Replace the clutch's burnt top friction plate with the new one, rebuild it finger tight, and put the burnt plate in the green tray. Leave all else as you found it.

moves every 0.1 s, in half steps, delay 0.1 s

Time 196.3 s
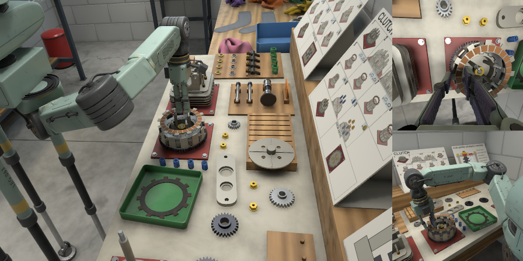C538 R475649474499599487485487402026e441593398

R498516501
R500514502
R500512500
R500512500
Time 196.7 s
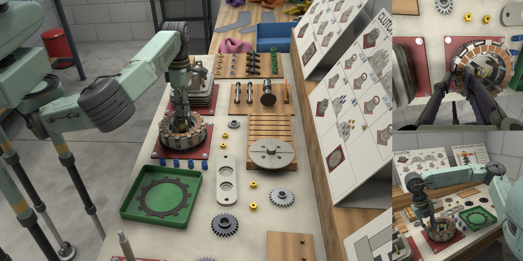C538 R475652474499599487485487402026e442594398

R500510500
R500506500
hold
hold
R500502500500500500510
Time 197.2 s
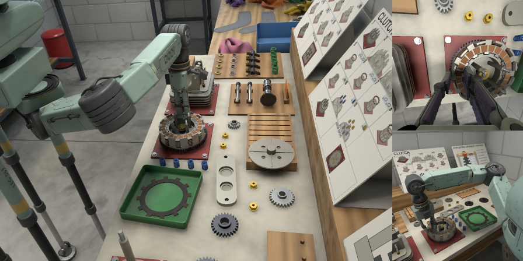C538 R475653474499599487485487402026e442595398

R500502500500500500507
hold
hold
hold
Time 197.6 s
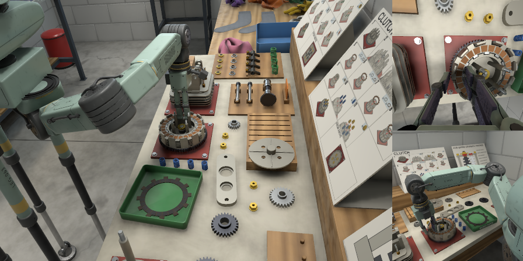C538 R475653474499599487485487402033e442595398

hold
R500484498
R500466498
R500444500
R505432497500498500500
